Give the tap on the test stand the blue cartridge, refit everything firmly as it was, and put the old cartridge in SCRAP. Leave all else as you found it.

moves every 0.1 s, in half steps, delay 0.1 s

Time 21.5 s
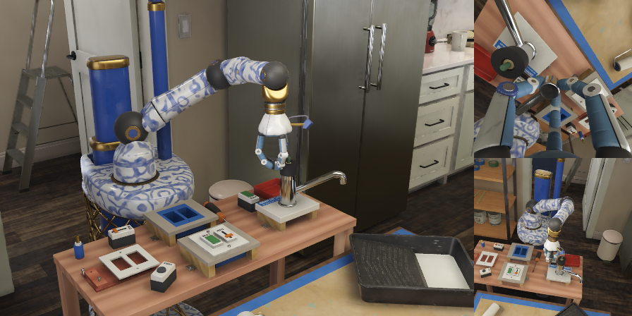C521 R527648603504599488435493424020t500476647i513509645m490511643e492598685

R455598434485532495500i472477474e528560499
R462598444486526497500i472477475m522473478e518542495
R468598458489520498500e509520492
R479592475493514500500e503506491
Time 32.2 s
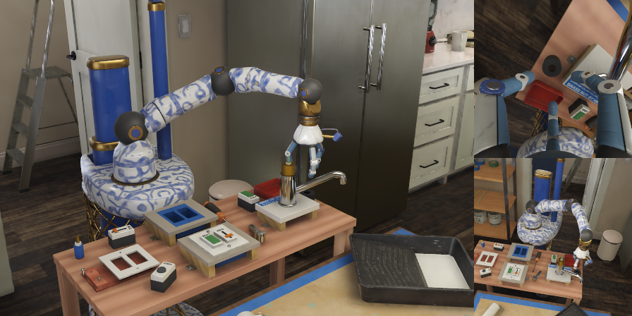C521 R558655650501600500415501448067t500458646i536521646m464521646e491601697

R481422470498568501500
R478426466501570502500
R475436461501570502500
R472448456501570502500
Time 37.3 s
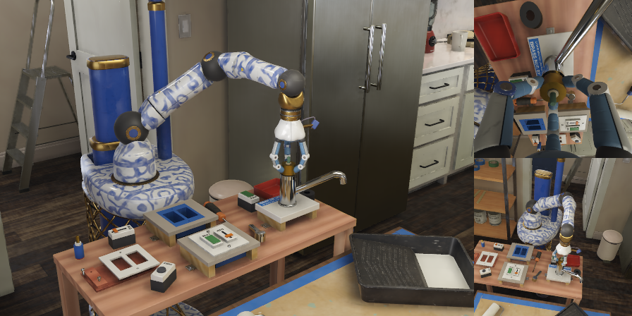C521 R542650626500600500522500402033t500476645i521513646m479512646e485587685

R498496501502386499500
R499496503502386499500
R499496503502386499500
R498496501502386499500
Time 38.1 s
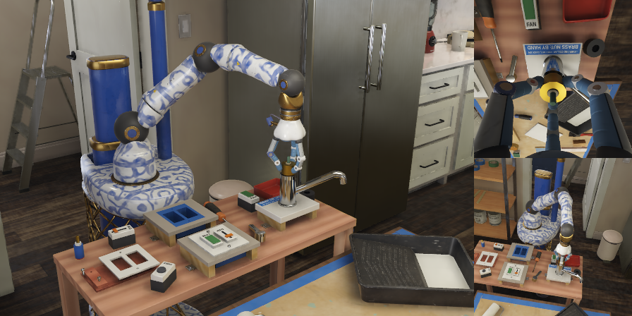C521 R542649626500600500595500532033t500476645i521513646m479512646e480579678

R498496501502388499500e497500499
R497496502502386499500e500500500
R499496503500386500500e500500500
R499494503502386499500e500500500
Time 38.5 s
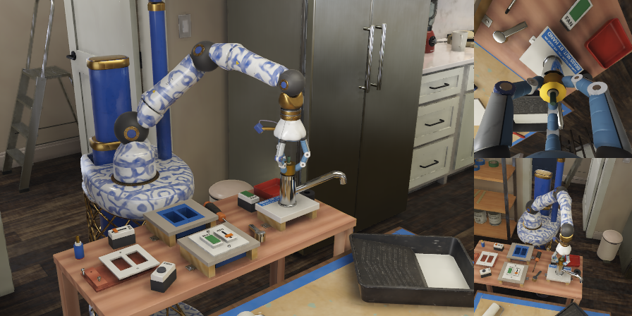C521 R542649626500600500540500592033t500475645i521513646m479512646e479579678

R498494501502386499500
R498494501502386499500
R498494504502394499500
R499494503500432500500
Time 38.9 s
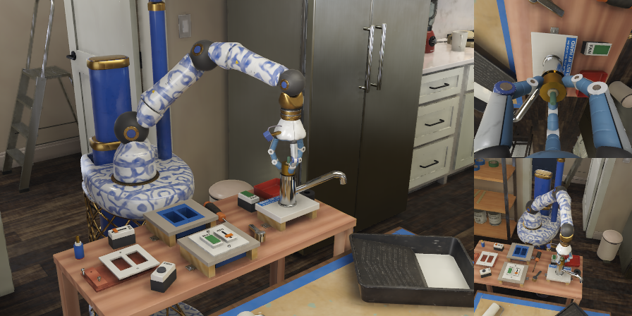C521 R542649626500600500452500588033t500475645i521512646m479512646e478577675

R499494503500474500500
hold
Rm537480472
Rt500523488i470482480m530484481
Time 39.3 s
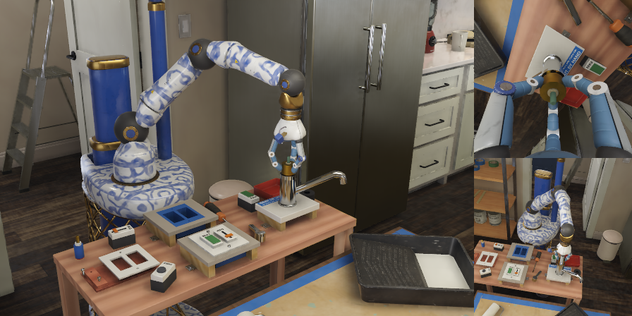C521 R542649626500600500442500581033t500475645i521512646m479512646e477577675

R497496502500504500500t500508497i489493496m511494496
R497498502500506500500t500499500i500501500m499500500
R498500501500508500500t500499500i501501500
R498502501500516500500t500500499m499501500
R498502501501552502500t500499500i501502500m499501500
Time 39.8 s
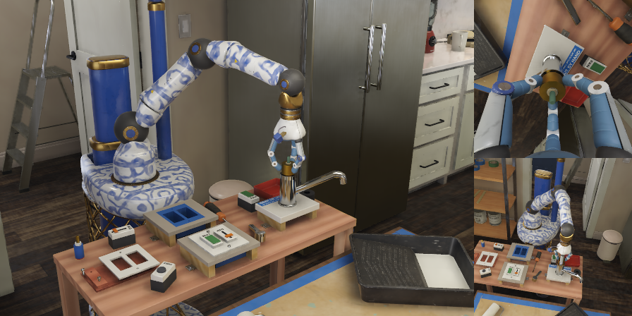C521 R542649626500600500445501584038t500472646i524513647m477513646e477577675

R500502500501590502500t500497500i503503500m497502500
R500500500498608501500
R499498498498612501500i502501500
R499500498498612501500i502501500m498501500
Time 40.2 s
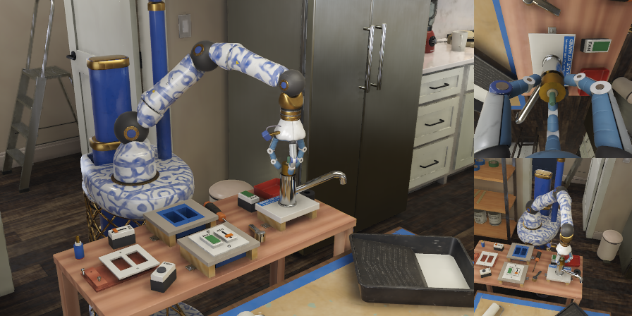C521 R542649626500600500506500600044t500469646i526515646m475514646e480580679

R502500499499612503500m498501500
R500500500499612503500t500499500m498501500
R500500500498612501500
R500500500500610500500t500499501i501500500
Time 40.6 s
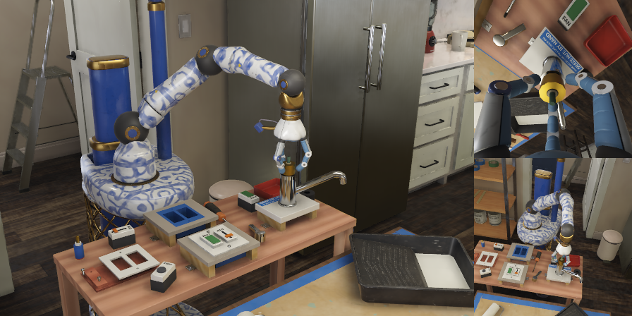C521 R542649626500600500577500564047t500469646i527516647m473516646e484585683

R500500500500610500500
R499500498498612501500
R499498498498612501500
R499498498501612502500
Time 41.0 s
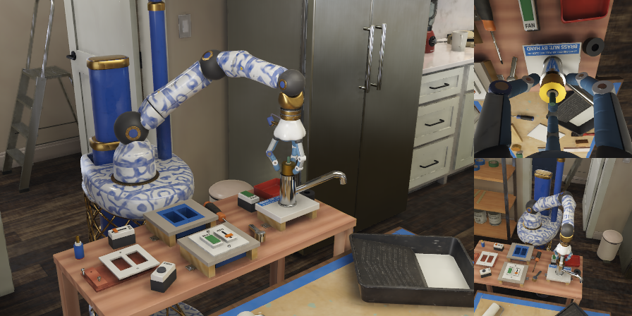C521 R542650626500600499599500488048t500468647i528516647m472516646e487589686

R500500500501612502500
R500500500498610501500
R500500500498610501500
R499498498500612500500
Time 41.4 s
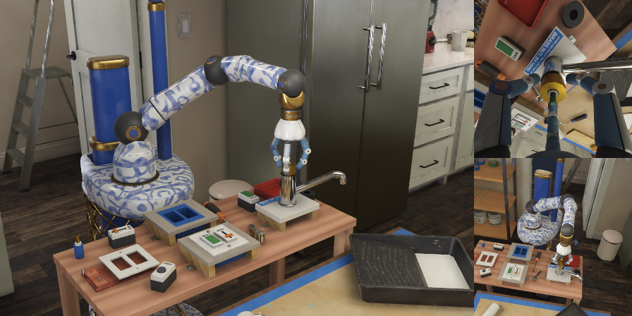C521 R542649626500600500559500420048t500468647i528516647m472516646e489594688

R499500498500612500500
R500500500498612501500
R500500500499612503500
R500500500500610500500
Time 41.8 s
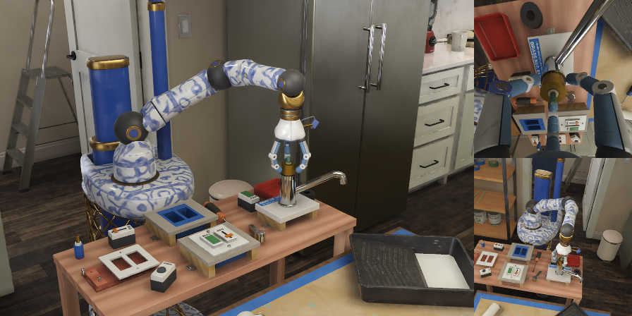C521 R542649626500600500481500402048t500468647i528516647m472516646e492598689

R499498498500610500500
R500500500498612501500e504508502
R500500500501612502500
R498500501500612500500
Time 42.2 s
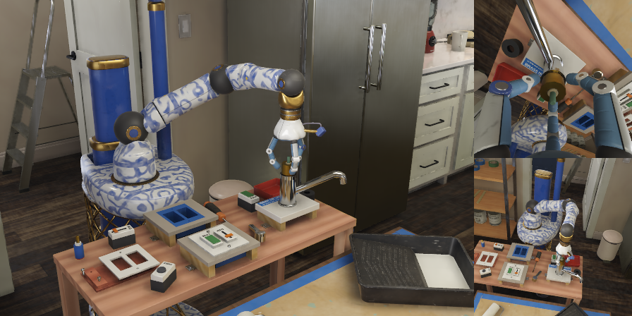C521 R542650626500600500416500446048t500468647i528516647m472516646e493600689

R500500500498610501500e498498501
R500500500499612503500
R499498498501604502500
R500498500500566500500
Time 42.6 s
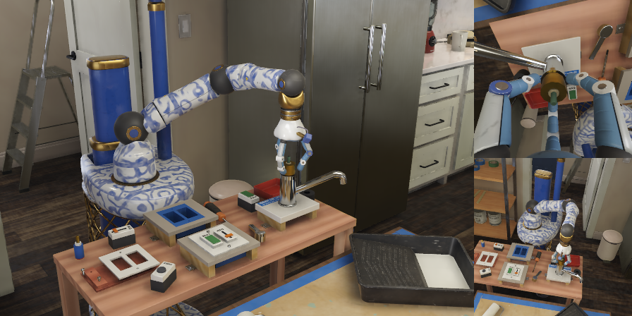C521 R541649626500600500403500524048t500468647i528516647m472516646e493601689

R501500502500524500500
hold
R499500498500500500500
Rt500503500i497499500m502499500
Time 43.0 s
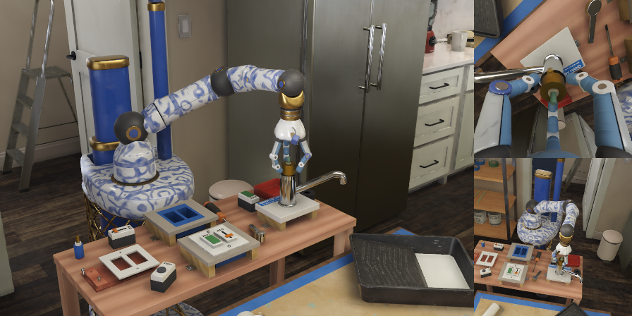C521 R542650626500600500410500543048t500468647i528516647m472516646e493602689

R500498500500496500500t500509500i493496500m507496500
R500498500500484500500t500512500i490494500m510495500
R500500500500448500500t500503500i495497500m505498500
R498500501499410498500t500512494i485491492m514492493
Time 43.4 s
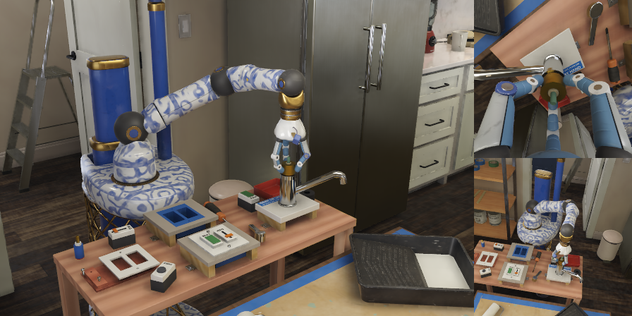C521 R542649626500600500404500527038t500474648i524514648m477513647e493601689

R498500501499392498500t500524486i471483480m529484481
R498500501502388499500t500533480i462478470m537479471
R500498500502386499500i463479472m536479473
R500496500502386499500t500531482
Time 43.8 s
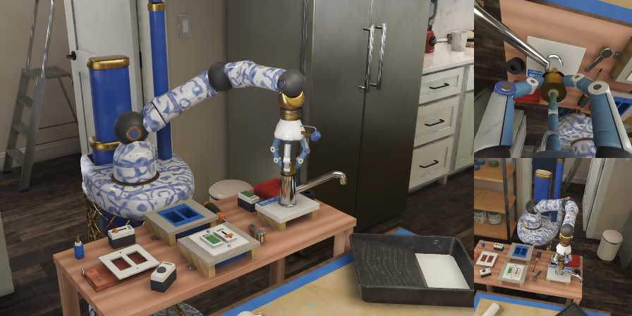C521 R542650626500600500414500449034t500476646i522512646m479513645e491596688

R498496501499386498500
R497496499501386497500
R500496500502386499500
R500496500502386499500
